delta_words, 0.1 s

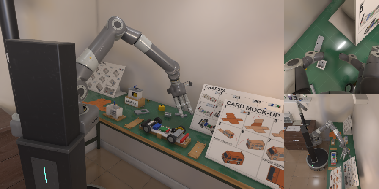R 291 433 1070, 35 93 13, 10 10 -99, 41, tips 0 -33 158, 30 122 159, 0 31 161, -30 124 157. Base. Camera 539, 2 33 95, 100 -7 0

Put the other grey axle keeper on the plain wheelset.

R right 10 down 14 away 38 tipnear 3 cw 8 tipleft 6 open 1t500499500i500503497m500500500r500500499 B500500500
